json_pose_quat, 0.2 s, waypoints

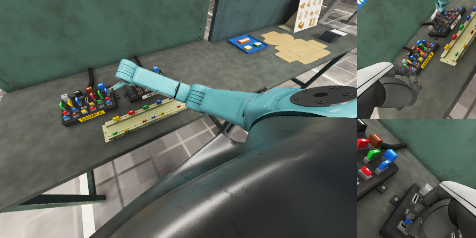R 639 -128 69, 7 -1 -100, 98 -16 7, 1, tips 15 38 124, 24 53 126, 7 53 125. L 365 303 238, 0 0 -100, -91 42 0, 0, tips 33 -78 95, 29 -110 121, 6 -40 64. Base. Camera 111 -42 527, 43 -33 -84, -61 -80 0
{"right": {"position": [0.639, -0.128, 0.069], "rotation": [0.028, 0.761, 0.648, 0.023], "gripper": 0.001, "thumb": [0.015, 0.038, 0.124], "index": [0.024, 0.053, 0.126], "middle": [0.007, 0.053, 0.125]}, "left": {"position": [0.365, 0.303, 0.238], "rotation": [0.000, 0.538, -0.843, 0.000], "gripper": 0.000, "thumb": [0.033, -0.078, 0.095], "index": [0.029, -0.110, 0.121], "middle": [0.006, -0.040, 0.064]}, "base": [0.000, 0.000, 0.000]}

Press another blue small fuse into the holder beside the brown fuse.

{"right": {"rotation": [0.023, 0.762, 0.647, 0.022], "gripper": 0.000, "thumb": [0.017, 0.049, 0.120], "index": [0.022, 0.047, 0.123], "middle": [0.006, 0.047, 0.122]}, "left": {"position": [0.365, 0.302, 0.238], "rotation": [0.001, 0.534, -0.846, -0.001], "index": [0.029, -0.109, 0.121], "middle": [0.005, -0.040, 0.064]}, "base": [0.001, 0.000, 0.000]}
